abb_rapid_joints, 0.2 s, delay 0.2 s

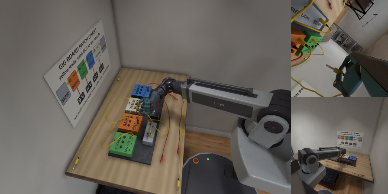R joints 19 74 16 -93 84 -17, 622 36 239, 88 48 -4, -48 87 -7, 0, tips 18 36 104, 19 59 104, 7 32 70, -8 29 64, -17 31 56. Torso joints 695. Base. Camera 379 538 902, 24 -65 -72, -94 -34 -1
MoveAbsJ [19.1,74.2,15.6,-92.6,83.9,-17.2], vmax, fine, tool0;
g_MoveTo 0.0;
Set_thumb [17.9,36.2,103.8];
Set_index [18.9,58.6,103.8];
Set_middle [6.7,32.1,70.0];
Set_ring [-7.8,29.0,63.7];
Set_little [-17.1,30.9,56.3];
Set_torso [694.6];
Set_base [0.0,0.0,0.0];

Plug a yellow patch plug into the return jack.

MoveAbsJ [23.3,70.9,24.2,-108.2,95.6,-15.7], vmax, fine, tool0;
g_MoveTo 0.2;
Set_thumb [19.1,48.3,96.7];
Set_index [21.0,47.2,97.1];
Set_middle [6.7,32.2,70.7];
Set_ring [-8.0,29.2,62.2];
Set_little [-16.6,30.8,56.9];
